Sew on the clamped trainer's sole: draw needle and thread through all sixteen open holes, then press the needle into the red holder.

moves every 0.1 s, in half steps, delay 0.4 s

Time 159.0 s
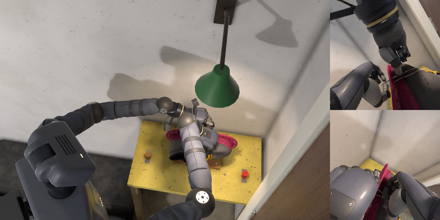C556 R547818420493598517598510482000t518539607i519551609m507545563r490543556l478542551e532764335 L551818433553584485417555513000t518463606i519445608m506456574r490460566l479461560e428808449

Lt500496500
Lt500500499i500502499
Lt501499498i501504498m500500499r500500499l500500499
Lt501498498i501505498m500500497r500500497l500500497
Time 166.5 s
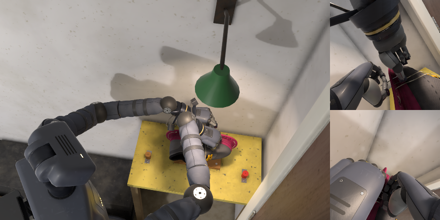C556 R551818420502599510599500484000t517537607i519555608m507544574r490541566l479539560e530763338 L554817433553584485417555514000t518460606i520449608m506456568r490458560l478460554e432807448

Rt500503498i500497498l500500499 Lt501495497i501506496m500500499
Rt501505497i501495497m500500497r500500498l500500497 Lt501497498i500504497
Rr500500497 Lm500500501l501500501
Rm500500497r500500497l500500497
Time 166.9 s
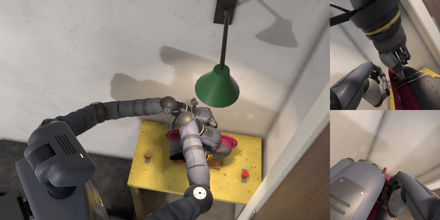C556 R551818420502599510599500484000t517538607i519551608m507544574r490541566l479539560e530763338 L554817433553584485417555514000t518460606i520449608m506456568r490458560l478460554e432807448

Rt500504498m500500497r500500497l500500498 Lt501497499i501503498m500500501
Rr500501498l500501498 Lt501499500i501501500m500500499l500500499
Lt500501500i500499500
Lt500503500i500498500
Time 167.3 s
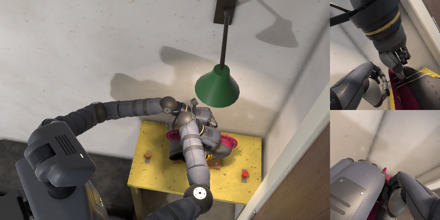C556 R551818419502599510599500484000t518539606i519551608m507544571r490540563l479539557e530763338 L554817432553584485417555514000t518461606i519449608m506456568r490458560l479460555e432807448

Rl501500501 Lt500504500i500496500
Lt500505500i500495500
Lt500505501i499492500m500500503r500500502l500500502
Rt500505497i501495496l500500499 Lt500503500m500500505r500502503
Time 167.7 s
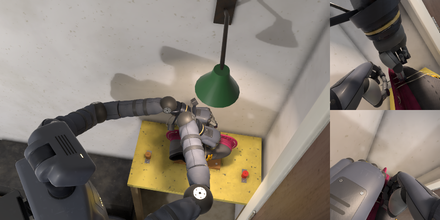C556 R551818420502599510599500484000t518539606i519551608m507544569r490541561l478540555e530763338 L554817433553584485417555514000t518461606i520448608m506456567r490458560l478460554e432807448

Li499496500m500500505r500501504
Rt501507497i502493496m500500498r500500499 Li499499500m500500504r500501503l500500502
Lr500500502
R498500499 Lr500500502
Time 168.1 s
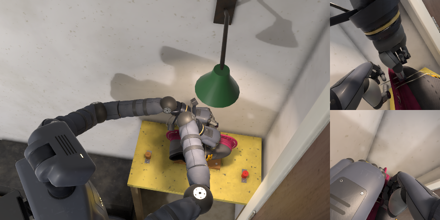C556 R551818420502599510599500484000t518539606i519551608m507544569r490541561l479540555e530763338 L554817433553584485417555514004t518467606i519439608m506456571r490460563l478460556e432807448

R498498496t499504497i496497497l500500499 Ll501500501
R494498481
R490498460m500500501r500500501l500500501
R488498433e535492441 Ll500501501
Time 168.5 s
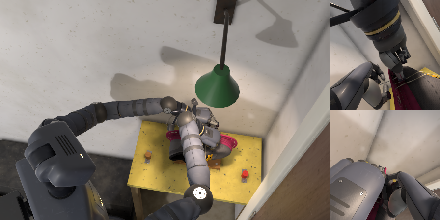C556 R552818419502599510599500483000t520539607i525550608m507544567r490541560l479540555e530763338 L555817433553584485417555514004t518467606i518439608m506456574r490460565l478460558e432807448

R488494416
R489476419506500499500i500496497m500500501
R489454434513500500500 L501500498
R492426457519500502500t501506498i501494497 L507492498l501500501
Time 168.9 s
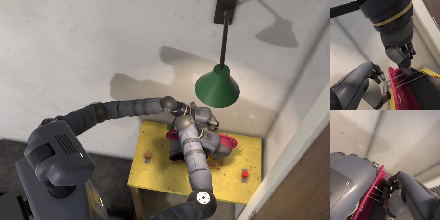C556 R549818411502599510599500484000t517539606i520551608m507544568r490541561l478540555e535762330 L554817433553583485417555513004t518467606i518439608m506456574r490460566l478460558e432807448

R496406472524498501500e520462437 L514486498
R498396479527498500500t501507497i502493496m500500499r499500499l501500499 L520494497
R497392480529498502500 L518508496
R497392480529498502500t501508495i500492494m500500498r500501498l500500498 L510510497
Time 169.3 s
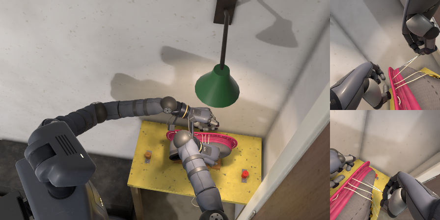C556 R547809397502598519599501484000t517539606i519551608m507544569r490541561l478540555e542759314 L555816432553584485417555514005t518467606i518439608m506456574r490460566l478461559e433807448

R497394480530498500500e504466448 L503504500
R496394479530500500500t502509494m500500498r500501498l500501499
R496392479530500500500t503510494i501490494l500501499
R497396478528498499500t502511493m500500498r500500498
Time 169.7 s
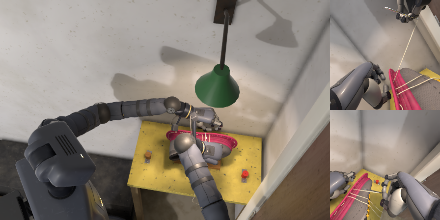C556 R547785394501592540599505486000t517539607i523550608m507544567r490541560l479540554e544752302 L559817432553584485417555514005t518467606i518439608m506456574r490460566l479461560e436807447

R498398473528498499500t502511494i502491494l500500499e497476450
R494400465528498499500m500501499r500501499e494474448
R491400458528500496500t502512493m500501499r500501499l500500499
R490404453528500496500m500501499
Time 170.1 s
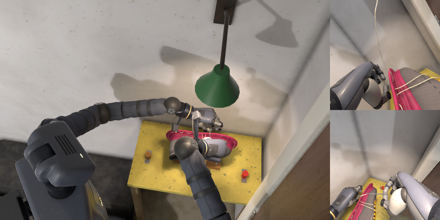C556 R546759389502579561599507488000t517540606i519549607m507544565r490542558l478541553e544746291 L559817432553584485417555514005t518467606i518439608m506456574r490460566l479461560e436807447

R490408447528498496500r500500499
R492408444526500495500t502510495i502492495m500500498r499501498l500501498
R492410444525500496500t501505498i501497498m500501497e485486446
R489410444525500496500t500501499i500500499m500500499e484486445
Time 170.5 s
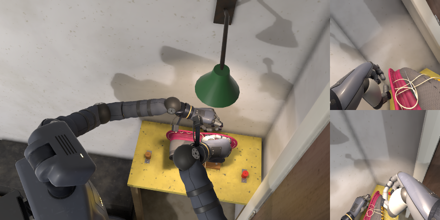C556 R545739382503566575599507490000t517540606i519550607m507545564r490543557l478541552e543741280 L559817432553583485417555514005t518467606i518439608m506456574r490460566l479461560e436807447

R489408444526500495500m500499502r500499502l501499502e485492451
R489408444526500495500m500498504r500498503l501499503e484492455
R491410446528500496500i501500500m499499504r500498504l501499503
R491410446528500496500m499500504l501499502
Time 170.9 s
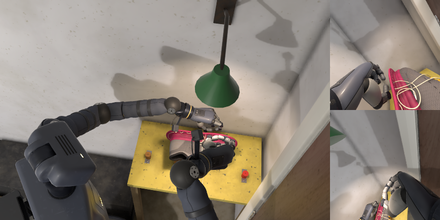C556 R543719370505550587599506491000t517540606i520550607m507546561r489544555l477542550e540739268 L559817432553584485417555514005t518467606i518439608m506456574r490460566l479461560e436807447

R491410446526498495500l501499502
R491410446526500495500i500499499r500500501
R491410446526500495500
R491410446526500495500e486486479
